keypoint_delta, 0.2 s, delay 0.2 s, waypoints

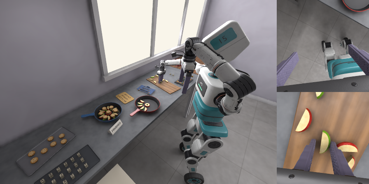R 290 828 1434, 0 100 0, 68 0 73, 37. L 281 424 684, 0 100 0, 13 0 99, 128. Base. Camera 1718, 0 57 82, 100 0 0

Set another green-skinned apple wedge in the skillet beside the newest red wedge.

R500500500512500513488500488 L500500500 B500500500
